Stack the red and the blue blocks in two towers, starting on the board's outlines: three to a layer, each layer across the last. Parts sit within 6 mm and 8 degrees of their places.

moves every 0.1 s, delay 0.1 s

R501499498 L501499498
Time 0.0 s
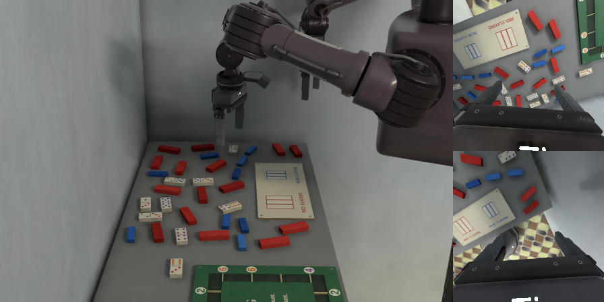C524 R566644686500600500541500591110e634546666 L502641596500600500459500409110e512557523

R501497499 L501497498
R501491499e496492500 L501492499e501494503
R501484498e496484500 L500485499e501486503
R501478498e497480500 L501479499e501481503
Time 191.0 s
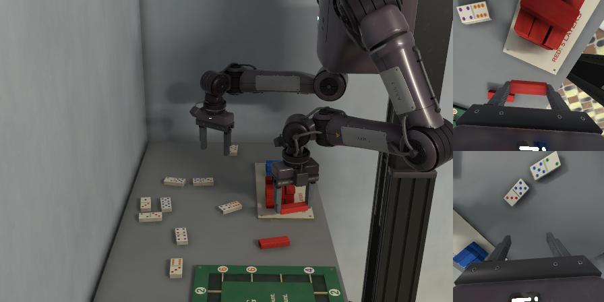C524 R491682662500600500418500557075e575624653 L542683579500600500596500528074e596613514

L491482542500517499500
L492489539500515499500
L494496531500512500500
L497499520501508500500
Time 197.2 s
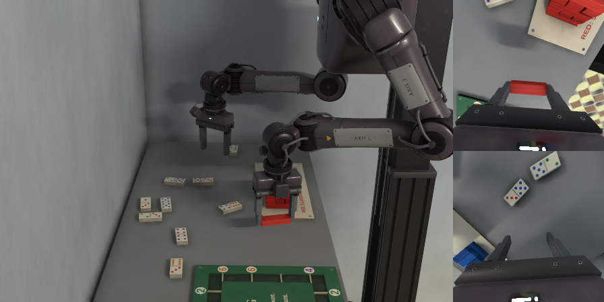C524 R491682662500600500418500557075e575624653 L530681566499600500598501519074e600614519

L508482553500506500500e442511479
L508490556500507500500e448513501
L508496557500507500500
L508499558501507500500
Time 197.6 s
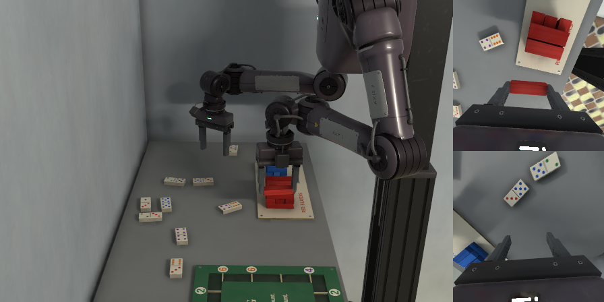C524 R491682662500600500418500557075e575624653 L533674589500600499600500509074e576619517

L507501556501507500500
L506501549501506500500
L504500539501505500500
L503500524
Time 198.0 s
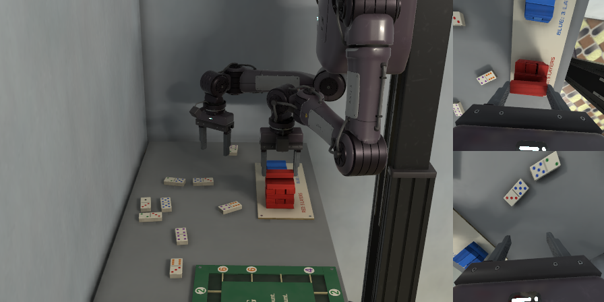C524 R491682662500600500418500557075e575624653 L536675611500600500600500499074e567623532

L502500511500501500500
L501499503
hold
hold
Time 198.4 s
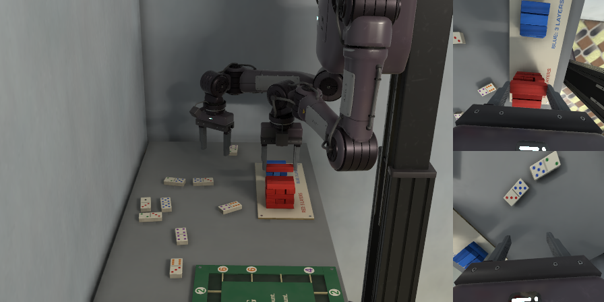C524 R491682662500600500418500557075e575624653 L537675616500600499600500497074e566623535

hold
L501503499
L501506499
L501509499
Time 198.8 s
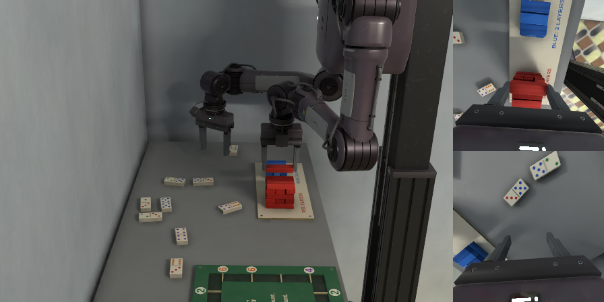C524 R491682662500600500418500557075e575624653 L537676616500600499600500497074e567623535

L501510498
L501509498
L501507498
L501504498
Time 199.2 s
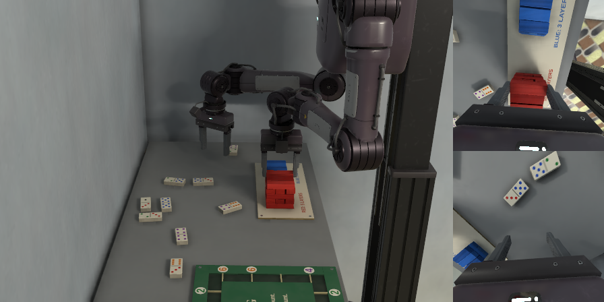C524 R491682662500600500418500557075e575624653 L537680616500600499600500497074e570623535

L501502498501500500516
L500500499
hold
hold
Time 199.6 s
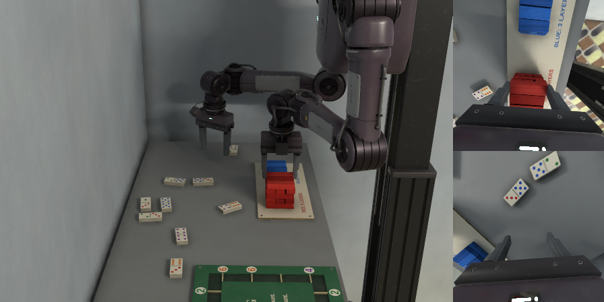C524 R491682662500600500418500557075e575624653 L537681615500600500600500497082e571623535

hold
hold
hold
L501496499
L500492499
